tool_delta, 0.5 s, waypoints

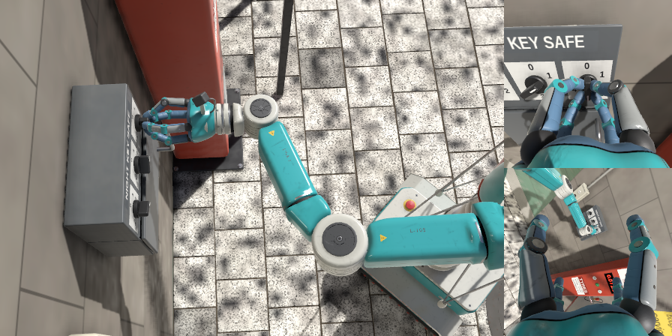R 485 747 596, -83 29 -48, -55 -21 81, 126, tips 0 -73 123, 72 0 123, 0 72 123, -72 0 123. L -200 993 431, -100 0 -5, -3 -69 72, 10, tips 0 11 122, 14 0 122, 0 -13 123, -12 0 123. Camera 2263, 0 95 32, 100 0 0

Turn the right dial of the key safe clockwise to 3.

R501499500500500500500 L501497446500500499522t500515501i514500500m500486500r486500500
